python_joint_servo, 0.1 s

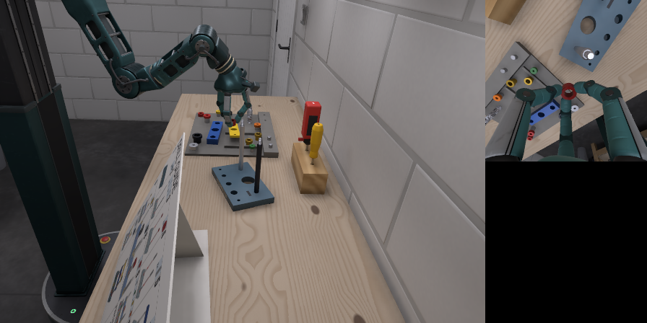R joints 17 20 107 21 -90 154, 521 -95 160, 4 0 -100, -96 -26 -4, 18, tips 0 -15 151, 20 12 152, -12 7 151. Torso joints 791. Base. Camera 499 -1008 547, 6 86 -51, 100 -4 4
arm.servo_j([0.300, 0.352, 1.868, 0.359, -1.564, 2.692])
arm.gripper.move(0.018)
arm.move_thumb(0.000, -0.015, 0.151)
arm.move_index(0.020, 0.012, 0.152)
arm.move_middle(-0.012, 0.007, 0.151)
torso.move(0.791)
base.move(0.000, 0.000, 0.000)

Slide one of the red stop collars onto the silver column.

arm.servo_j([0.346, 0.468, 1.859, 0.327, -1.656, 2.767])
arm.gripper.move(0.004)
arm.move_thumb(0.000, -0.008, 0.148)
arm.move_index(0.009, 0.005, 0.147)
arm.move_middle(-0.003, 0.002, 0.146)
